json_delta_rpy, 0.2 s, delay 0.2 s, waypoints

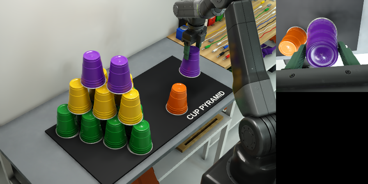R 576 -320 225, 0 0 -100, 0 -100 0, 67. Base. Camera -198 806 1143, 53 -55 -65, -70 -71 2

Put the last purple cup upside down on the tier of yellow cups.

{"arm": {"position": {"x": 27.9, "y": 85.0, "z": 50.0}, "rotation": {"roll": 0.3, "pitch": -0.2, "yaw": -0.1}, "grip": 0.59}, "base": {"forward": -0.3, "left": 0.0, "turn_left": 0.0}}
